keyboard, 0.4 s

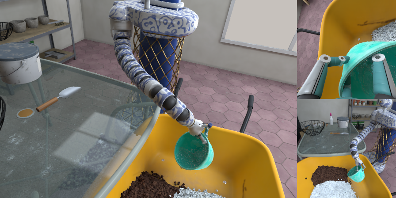R 378 805 827, 71 70 8, -58 64 -50, 30, tips 0 2 135, 26 23 147, -26 19 147. Camera 1474, 4 57 82, 100 -7 0

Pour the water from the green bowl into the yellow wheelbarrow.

> a2 r9 s15 e3 l3 z5 index 0 1 -1 middle -5 -5 0
